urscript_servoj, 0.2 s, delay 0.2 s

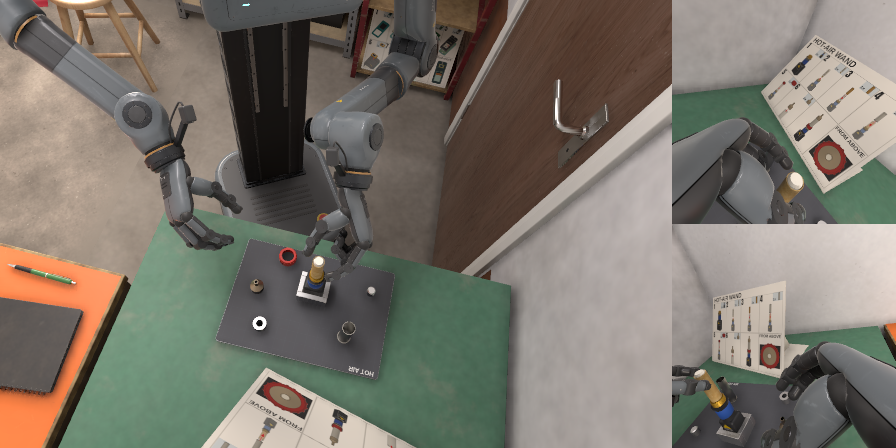R joints -37 65 -22 135 -36 -25 144, 401 -195 168, 40 68 -61, 86 -51 0, 45, tips 17 16 124, 26 78 125, 6 77 125, -15 78 121. L joints 7 15 -48 114 -13 -60 112, 517 -61 170, 28 -76 -59, -85 -48 21, 24, tips 17 -19 124, 26 -74 125, 6 -44 71, -13 -40 64. Torso joints 696. Camera 744 -187 864, -37 22 -90, 33 94 10
servoj([-0.6442, 1.1295, -0.3920, 2.3491, -0.6265, -0.4278, 2.5127]) # right
rq_move(135) # right
set_thumb([0.017, 0.016, 0.124]) # right
set_index([0.026, 0.078, 0.125]) # right
set_middle([0.006, 0.077, 0.125]) # right
set_ring([-0.015, 0.078, 0.121]) # right
servoj([0.1196, 0.2627, -0.8449, 1.9826, -0.2353, -1.0557, 1.9630]) # left
rq_move(191) # left
set_thumb([0.017, -0.019, 0.124]) # left
set_index([0.026, -0.074, 0.125]) # left
set_middle([0.006, -0.044, 0.071]) # left
set_ring([-0.013, -0.040, 0.064]) # left
set_torso([0.696])

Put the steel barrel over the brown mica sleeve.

set_ring([-0.016, 0.078, 0.121]) # right
servoj([0.1162, 0.2671, -0.8435, 1.9913, -0.2335, -1.0586, 1.9604]) # left
rq_move(190) # left
set_middle([0.006, -0.044, 0.074]) # left
set_ring([-0.013, -0.040, 0.067]) # left
